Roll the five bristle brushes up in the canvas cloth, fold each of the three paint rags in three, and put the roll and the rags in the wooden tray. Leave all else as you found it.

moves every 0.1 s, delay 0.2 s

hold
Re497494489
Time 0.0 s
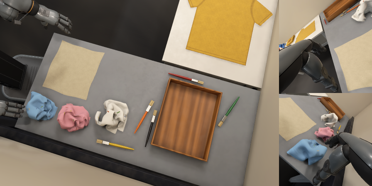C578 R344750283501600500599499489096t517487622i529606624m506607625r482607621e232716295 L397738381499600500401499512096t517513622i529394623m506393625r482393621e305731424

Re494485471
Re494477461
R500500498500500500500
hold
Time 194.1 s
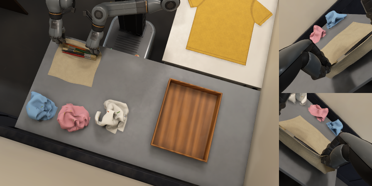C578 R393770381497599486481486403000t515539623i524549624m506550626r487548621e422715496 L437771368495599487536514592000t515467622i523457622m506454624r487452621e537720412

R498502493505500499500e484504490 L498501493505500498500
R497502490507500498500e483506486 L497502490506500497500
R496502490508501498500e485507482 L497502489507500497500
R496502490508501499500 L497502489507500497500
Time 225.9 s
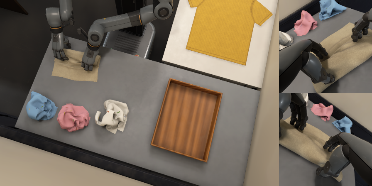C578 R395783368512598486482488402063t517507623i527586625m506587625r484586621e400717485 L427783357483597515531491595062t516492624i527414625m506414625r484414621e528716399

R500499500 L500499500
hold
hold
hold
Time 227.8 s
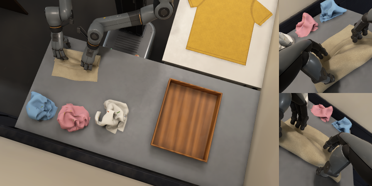C578 R396781368512598486482488402062t517507623i527586625m506586624r484586621e400717486 L426780357482598513531493595062t516492624i527414625m506414625r484414621e529716399

R500487499501500499500 L500488501497500501500
R500488499501500500500 L500489501498500501500
R500490499501500500500 L500491500498500500500
R500493500 L500494500
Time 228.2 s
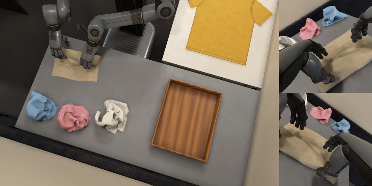C578 R395776368513598487482490402062t517507623i527586625m506586624r484586621e398716486 L427776357481598509531498595062t516492624i527414625m506414625r484414621e531716399

hold
hold
L500500500
hold
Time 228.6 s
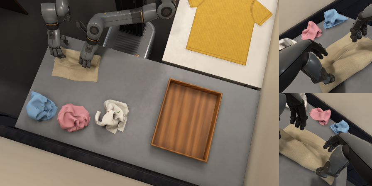C578 R395772368513598488482491402062t517507623i527586625m506586624r484586621e397716486 L427772357481598507531500595062t516492624i527414625m506414625r484414621e531716399

Lt501499500i500502500m500503500r500503500
L500500496500498499500t501497500i500504500m500505500r500505500
L500500491499496496500i500504500m500505500
L499500484499494493500t500497500i500504500m500504500r500503500e483497490
L498501480500492491500t500497500r500502500
R499500499 L498503478500493491500t500497500
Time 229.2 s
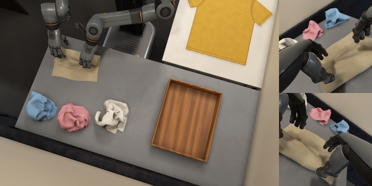C578 R396772368513598489482491402062t517507623i527586625m506586624r484586621e397716486 L427772355483598506528499596056t517490624i527417625m506418625r484418621e530716399

L498506478500495493500t500497500i500502500m500501500
L498509479499497496500t500499500i500501500m500500499
L497511482
L498509486m500499500
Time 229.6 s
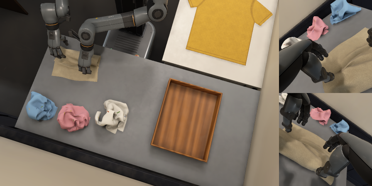C578 R395772368513598489482491402062t517507623i527586625m506586624r484586621e397716486 L426774346495600505519496598051t517487624i527420625m506420625r484420621e520714394

L498506490
L499503495
hold
L501500500
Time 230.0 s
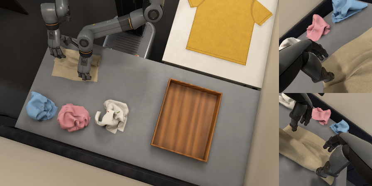C578 R395772368513598489482491402062t517507623i527586625m506586624r484586621e397716486 L425778340496600504518496598050t517487624i527421625m506420624r484420621e516713392

hold
hold
L500500500
L500502500
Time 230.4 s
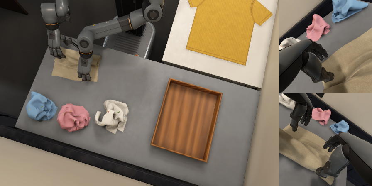C578 R395772368513598489482491402062t517507623i527586625m506586624r484586621e397716486 L425778339496600504518497598050t517487624i527421625m506419625r484420621e516713392

L500505500
L500509500
L499513500
L499514500
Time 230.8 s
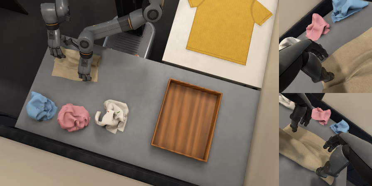C578 R395772368513598489482491402062t517507623i527586625m506586624r484586621e397716486 L425780339496600504518497598050t517487624i527421625m506419625r484420621e516713393

L500511500
L501507500
L500504500
L500502500
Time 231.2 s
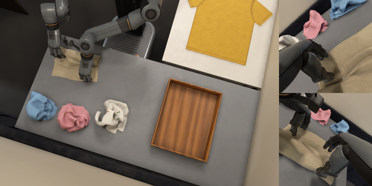C578 R395772368513598489482491402062t517507623i527586625m506586624r484586621e397716486 L425785339496600504518497598050t517487624i527421625m506419625r484420621e514713393

hold
hold
hold
L500501500
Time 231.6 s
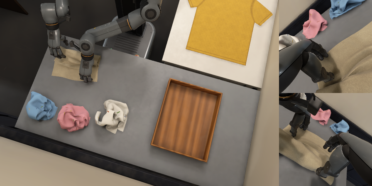C578 R395772368513598489482491402062t517507623i527586625m506586624r484586621e397716486 L425786339496600504518497598050t517487624i527421625m506419625r484420621e513713394

L500502500
hold
hold
L500502501
